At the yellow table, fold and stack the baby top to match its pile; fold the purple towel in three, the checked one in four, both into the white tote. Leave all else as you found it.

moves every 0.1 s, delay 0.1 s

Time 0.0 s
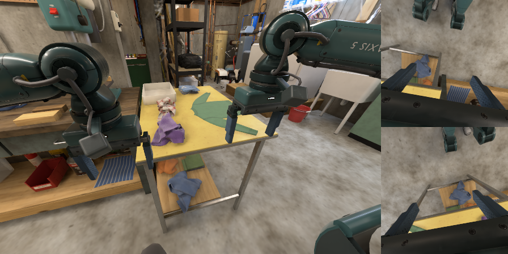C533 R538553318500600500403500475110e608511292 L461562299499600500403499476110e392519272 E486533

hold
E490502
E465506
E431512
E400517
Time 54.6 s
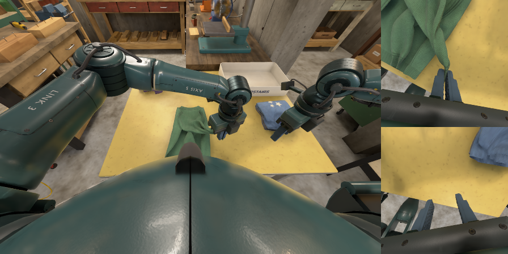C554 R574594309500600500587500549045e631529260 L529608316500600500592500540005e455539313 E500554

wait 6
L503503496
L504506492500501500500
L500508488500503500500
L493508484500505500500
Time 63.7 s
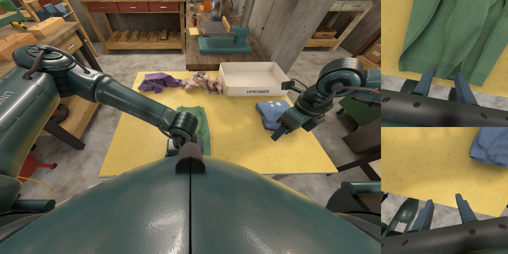C554 R574594309500600500587500549045e631529260 L496620297500600500600500502042e427539313 E500554

L495475501
L490479500500501500503
L483484500
L476487500500501500500e474488491
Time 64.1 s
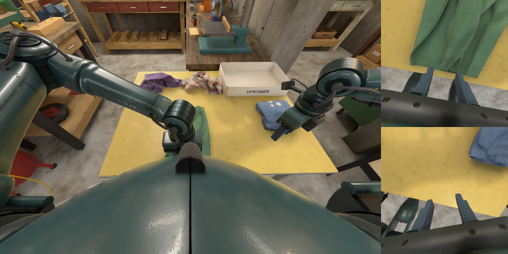C554 R574594309500600500587500549045e631529260 L493610297500600500600500502045e422533312 E500554

L469490499500501500500e468489487
L462492499499502500500e460491482
L459494499
L467497499
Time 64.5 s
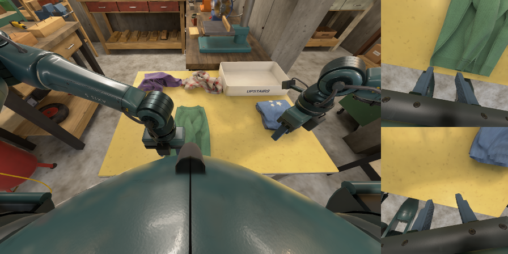C554 R574594309500600500587500549045e631529260 L480605297500600500600500500045e408528306 E500554

L477499499
L489500500
hold
L500500500
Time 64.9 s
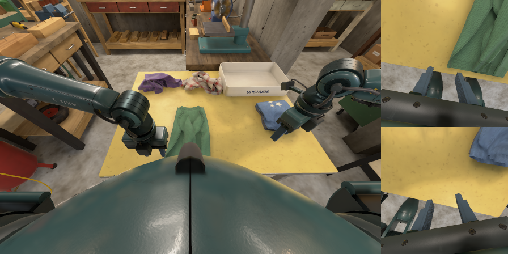C554 R574594309500600500587500549045e631529260 L469604297500600500600500499045e397528299 E500554

hold
L501501500500501500500
L503506499
L506513498500501500497
L510521496500502500500
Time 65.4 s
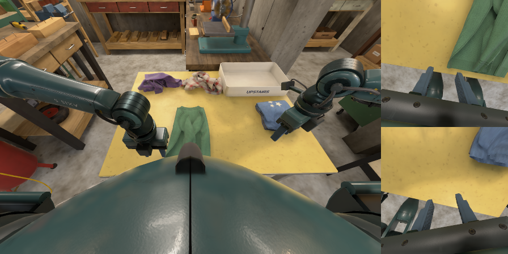C554 R574594309500600500587500549045e631529260 L470606296500600500600500498045e398529300 E500554

L512526496
L509526497500501500500e516513510
L505524498500501500500e511512506
L502521499501501500500
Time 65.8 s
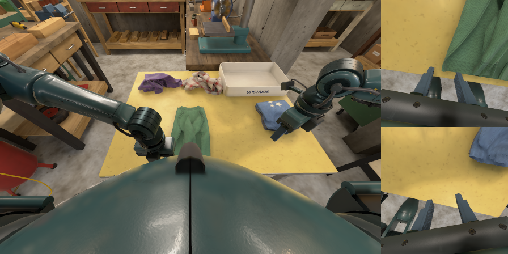C554 R574595309500600500587500549045e631530260 L474618295500600499600500496042e405537305 E500554

L501518499
L500512500
L500507499
L500503500
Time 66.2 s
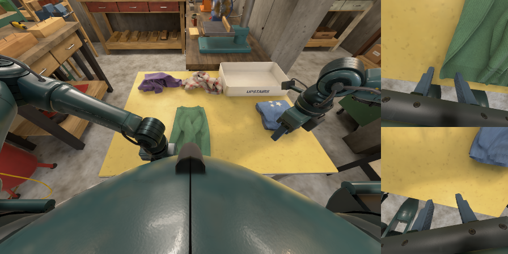C554 R574594309500600500587500549045e631529260 L475623295500600500600500495042e406540305 E500554

hold
hold
L500500500500500500490
hold
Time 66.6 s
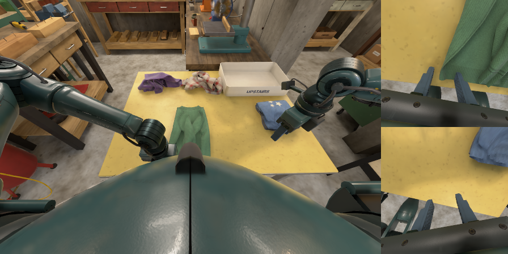C554 R574594309500600500587500549045e631529260 L475624295500600500600500495042e406540305 E500554

L500501500500500500483
hold
L500501500
hold
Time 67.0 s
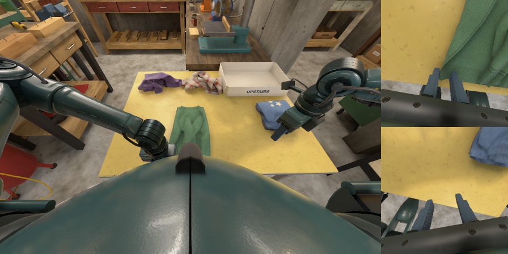C554 R574594309500600500587500549045e631529260 L475624295500600500600500495022e406541305 E500554

L500500499500500500490
L500500500500500500490
L500500500500500500493
L500500500500500500494
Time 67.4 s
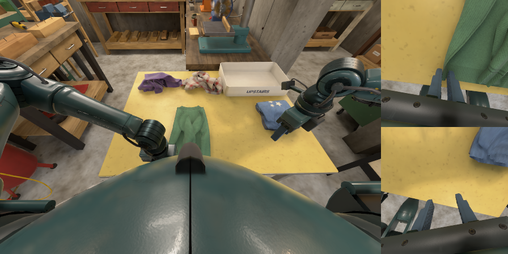C554 R574594309500600500587500549045e631529260 L475625295500600500600500495012e406541305 E500554

L500500500500500500494
hold
hold
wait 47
L501497500500500502500
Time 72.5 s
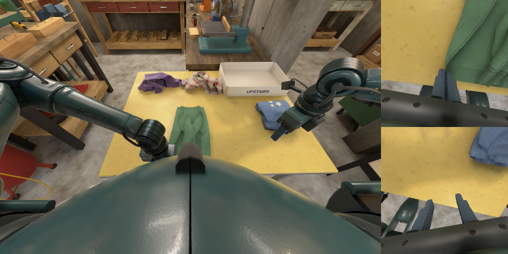C554 R574594309500600500587500549045e631529260 L475625295500600500600500495003e406541305 E500554

L502493500500500505500
L505490500500500508500
L507489500499500510500
L509490501499499512500
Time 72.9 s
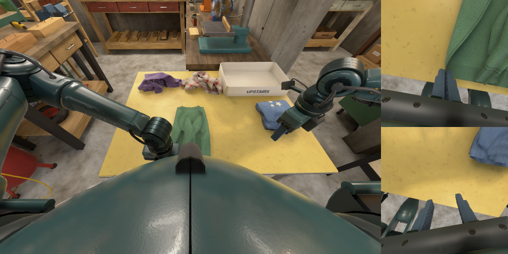C554 R574594309500600500587500549045e631529260 L476621295491600500600509495003e411539308 E500554

L510494501500499512500
L511496501500499512500
L511497501500498512500
L511499500501498512500
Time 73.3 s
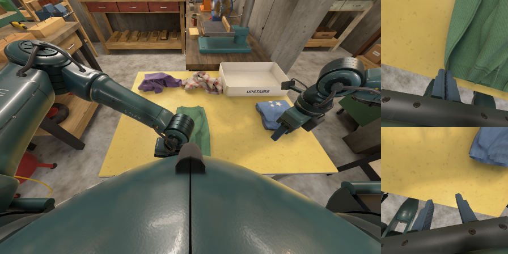C554 R574594309500600500587500549045e631529260 L481618295473596499596527497003e426537313 E500554

L512501500501498512500
L512505500501498512500
L512508500501498511500
L510507500501499508500
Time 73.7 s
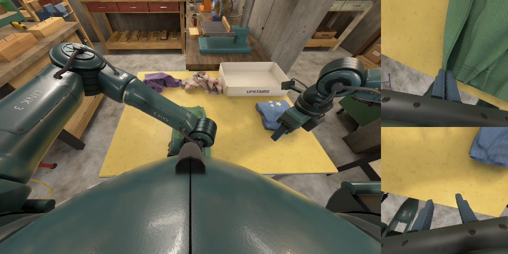C554 R574594309500600500587500549045e631529260 L487620295455589499589545501003e445540314 E500554

L507505500500499505500
L503503500500499503500
hold
hold
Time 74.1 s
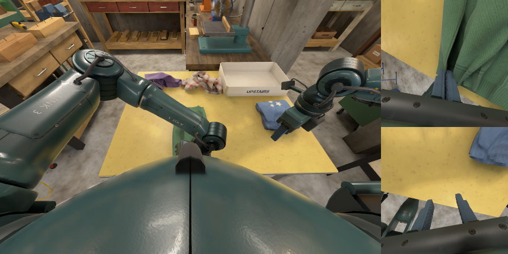C554 R574594309500600500587500549045e631529260 L489622295450586499586550502003e450542314 E500554

hold
L500500500500500500513
L500499501500500500515
L500498501
L501498500
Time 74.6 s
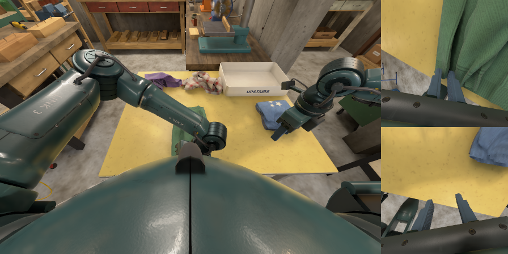C554 R574594309500600500587500549045e631529260 L489621295450587499586550502018e450542314 E500554

L502497500
L504495500
L506489500
L507482500500501499504
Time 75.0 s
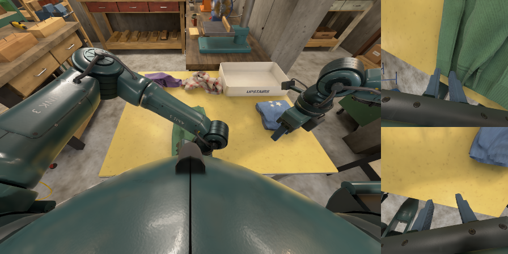C554 R574594309500600500587500549045e631529260 L490618295450587499587550502018e451541314 E500554

L507475501499503497500
L504471502498505495506
L497472504497507492500
L491476508496509489503
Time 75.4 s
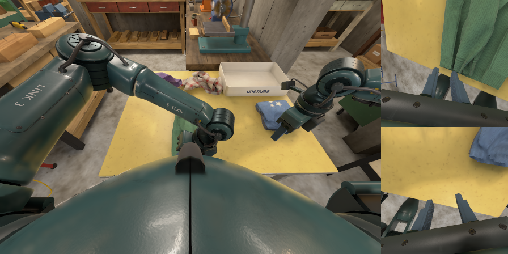C554 R574594309500600500587500549045e631529260 L492608296455589500589545496024e449535314 E500554

L487480510496510488500
L485484512496511488503
L485489513497511488500
L485493514497511489500
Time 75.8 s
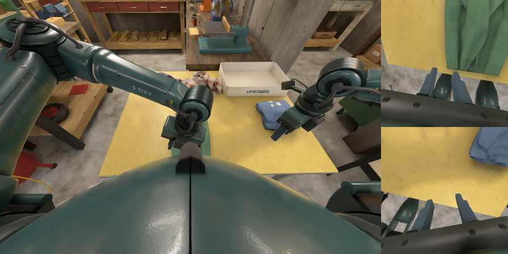C554 R574594309500600500587500549045e631529260 L486600300472596500594527479030e432529313 E500554

L485497514498512491500
L485500515500514493503e469498490
L485501516501515493500e472498489
L486500517500515493500
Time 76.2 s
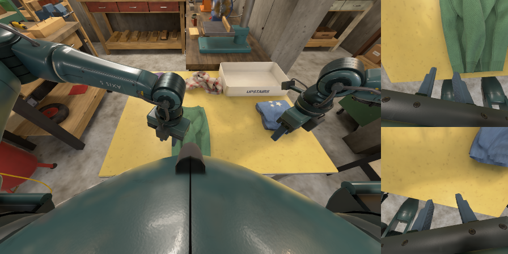C554 R574594309500600500587500549045e631529260 L480599307485599503591515461033e415529309 E500554

L485501518500515494500
L485501520501514494503
L485500521501515493500
L484500522501515493500
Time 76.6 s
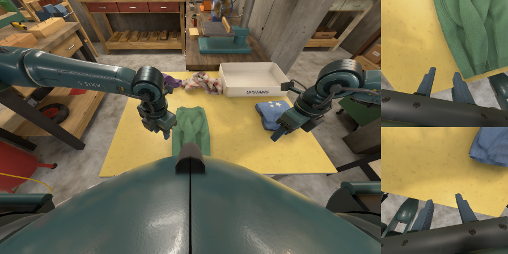C554 R574595309500600500587500549045e631529260 L473600315496600505581506442036e403530303 E500554

L484500523501515493500
L485500524500515493504
L485500524500515494500
L484501525501515494500
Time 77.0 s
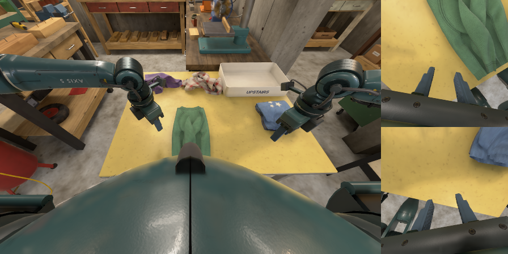C554 R574595309500600500587500549045e631529260 L466599325508600505566498425040e393532296 E500554

L484501526501515493500
L483500528501515493503
L483499529501515493500
L484500527501514494500
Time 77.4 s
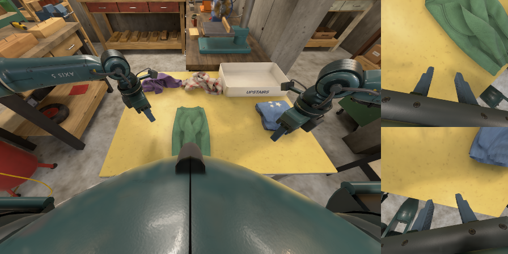C554 R574595309500600500587500549045e631529260 L459599337519598503547493412043e388535292 E500554

L487500523501512495500
L492500515500508497500
L496500507
L499500502
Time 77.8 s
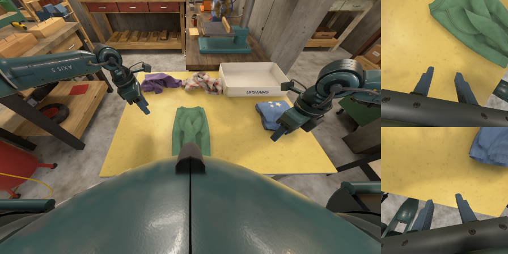C554 R574595309500600500587500549045e631529260 L454599345526597499532491406043e388537292 E500554

hold
hold
R494500508501498501500 L504501504501501499500
R487500519501495502500 L509502509501502498500
R478501531502492503500 L514504516501504497500
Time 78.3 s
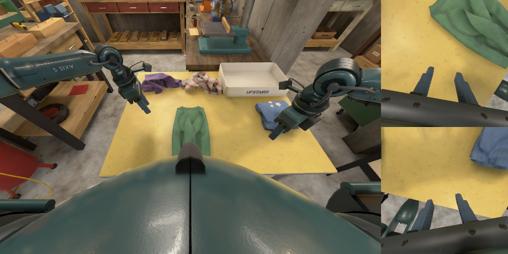C554 R573595312499600501586501551045e630529262 L455600347527596500531491405043e388538292 E500554

R471502541503489505500 L518505521502505497500
R469503543503487506500 L520505522503505496500
R469503541504487506500 L520505521503505496500
R470503540504487506500 L519506520503505496500
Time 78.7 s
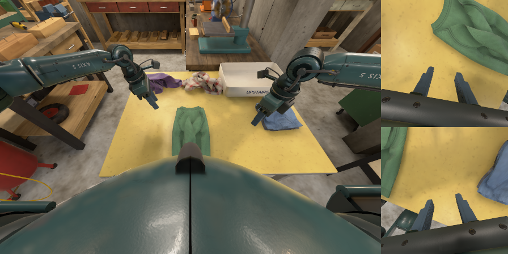C554 R560596328491600503576504565045e623526277 L463601355532595501524493403043e395540298 E500554

R471504539504487505500e476499530 L518506519503505496500
R472505537504487505500 L517506517503505496500e517507510
R473505534504487506497 L516507515502505496497e517507509
R475506531503487506500 L515508514502505496500e516506508
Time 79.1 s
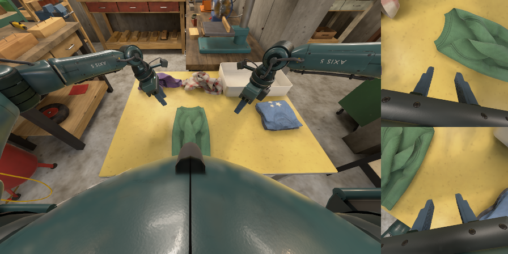C554 R547597345482598506561506579045e612526291 L471604363538593501516495401043e403544303 E500554

R475507530503487506500 L514509512503505496500
R476507528504487505500 L512508510503505496500
R477507525504487505500 L512507508502505496500
R479508522503487506500 L511508506502505496500
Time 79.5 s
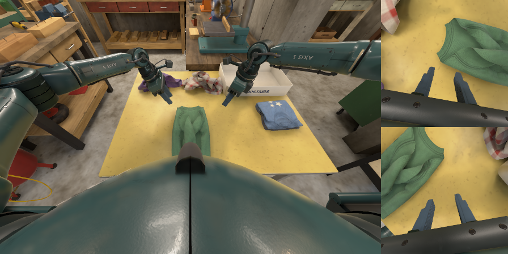C554 R536600357473596506543507590042e602530300 L477607368543590501508498400040e409546306 E500554

R480509521504487506500 L509509503502504497500
R480509518504487505500 L508510502502502498500
R481509515503487505500 L508511501
R482511512503487506500 L507513501500500500500
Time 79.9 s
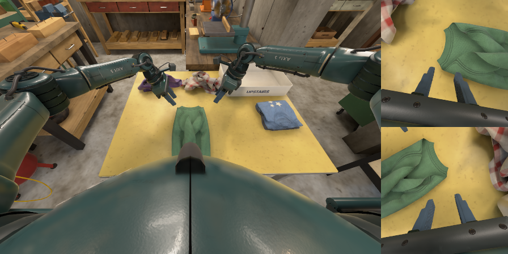C554 R527603366464593504524505597042e594536306 L481611370547588501503500400040e413550307 E500554

R483511510504487506500 L507514501
R484510508504487505500 L506515500
R485511505503488505500 L505515500
R486514503502492504500 L504513500
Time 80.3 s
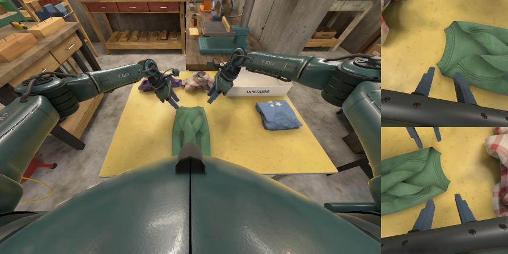C554 R519608370456590500504502600042e587543309 L484617370547588501502500400040e417553308 E500554

R487518501501496502500 L503512500
R488521501 L502509500
R489524501501499500500 L501507500
R493523500 L500506500
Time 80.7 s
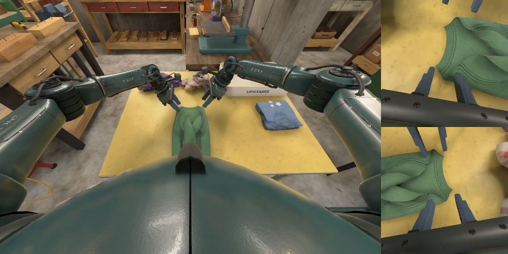C554 R514616371453588499498500600042e581549310 L485622370547588501503500400040e419556308 E500554

R496519500500500500500 L500506500
R498514500 L500506500
R499510500 L500507500
R500507501
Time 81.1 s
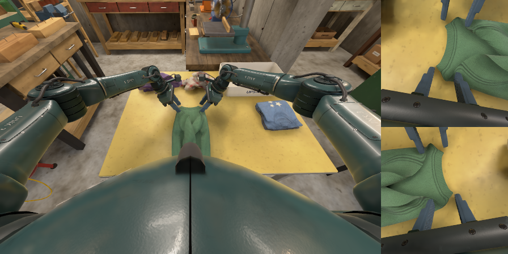C554 R512623371453588499497500600042e577554311 L486623371547588501503500400040e420557309 E500554

R500507500500500499497 L500508500
R500508500
hold
hold
hold
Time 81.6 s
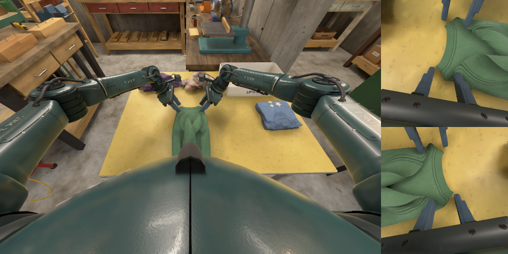C554 R512623371453588498497500600040e576554311 L485623371548588501503500400040e420557309 E500554

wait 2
R501507501499500500500 L500507500499500501500
R501507501497500500500 L500507500497500501500
R501507501495500499500 L500507500495501501500
R500506501493500499500 L500506500493500500500
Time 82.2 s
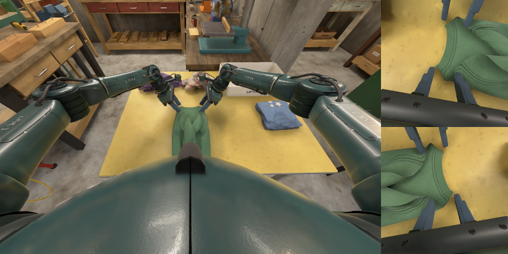C554 R512623371453588495497504600040e575555311 L485623371547588498503496400040e421557309 E500554

R500505500494500499500 L500505500493500500500
R500504500496500499500 L500505499495500500500
L500505499
hold
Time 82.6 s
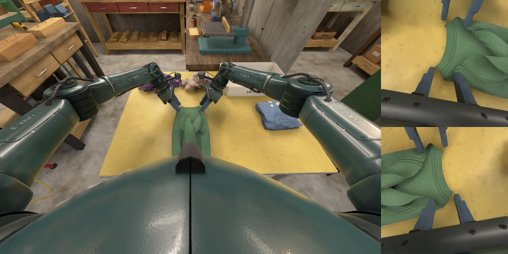C554 R512623371453588489497511599039e569555312 L486623371548587491502489401040e427558310 E500554

hold
R500504498499500500494 L500504498499500501493
R500503496499500500487 L500504496499500501486
R500503495 L500503494
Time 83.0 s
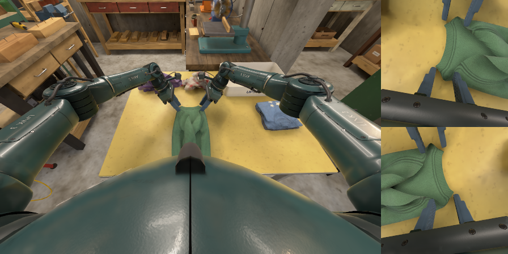C554 R512623371453588489497511599033e569555312 L485623371547588492503489401031e426557310 E500554

R501503494499500499491 L500503493498501500492
R501502495 L500502494
R501503496499500500490 L501502495499500500490
R500503494500500500491 L501502493499500500490
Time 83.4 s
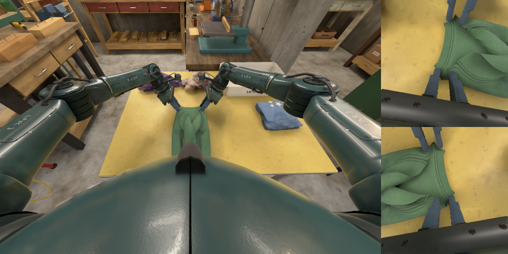C554 R512623369453588488497512599015e571555311 L485623368547588491502488401016e424557309 E500554

R501503493500500500495 L500502493500500500494
R501503495500500500495 L500502496500500500495
hold
R501503499499500499500
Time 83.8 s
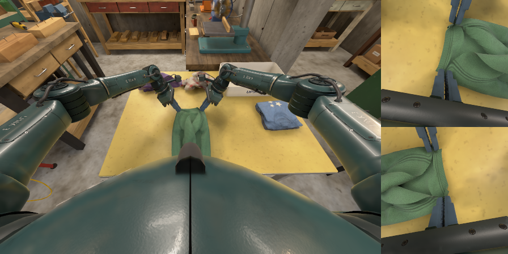C554 R512623367453587489497511599004e574555311 L486623366548587491502488401004e422557309 E500554

hold
L500502499499500501490
hold
L500502500500500500500
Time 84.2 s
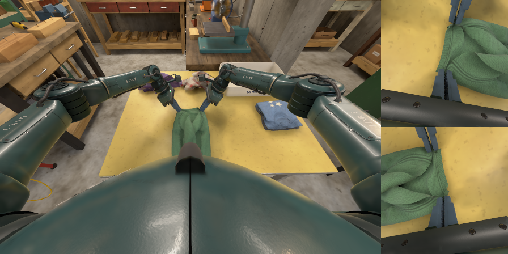C554 R512623367453588488498512599004e574555311 L486623366547588490502488401003e422557309 E500554

hold
hold
R501498499501500500500 L500497500501500500500
R501492498503500500500 L500491498503500500500
